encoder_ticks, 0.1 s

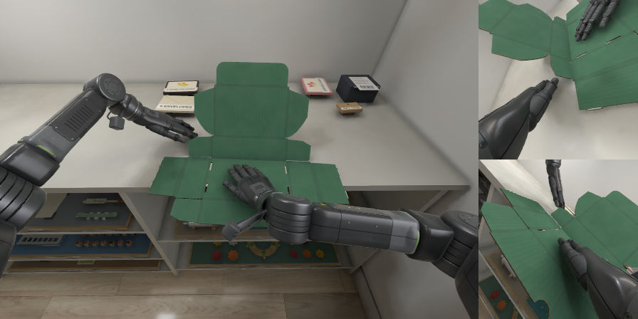R joints 69 33 -81 122 17 -74 68, 479 -18 783, 24 9 -97, 90 36 26, 30, tips 55 104 75, 27 143 97, 4 154 101, -18 144 98, -39 121 88. L joints 85 31 -62 49 94 -76 -58, 664 239 827, 3 8 -100, -36 93 6, 28, tips 56 -104 74, 27 -143 97, 4 -150 106, -17 -145 97, -39 -121 88. Torso joints 188. Base. Head 0 36. Camera 157 1 1273, 71 0 -71, 0 -100 0
2830,2427,1130,3441,2247,1206,2817,30,55,104,75,27,143,97,4,154,101,-18,144,98,-39,121,88,3016,2403,1340,2605,3115,1183,1383,28,56,-104,74,27,-143,97,4,-150,106,-17,-145,97,-39,-121,88,188,0,0,2048,2047,2459

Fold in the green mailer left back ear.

2833,2422,1128,3422,2290,1203,2805,15,56,104,74,26,140,100,5,139,116,-17,142,101,-40,123,85,3047,2404,1284,2638,3108,1147,1383,28,56,-104,74,27,-143,97,4,-153,102,-17,-145,97,-40,-123,85,189,0,0,2048,2048,2458
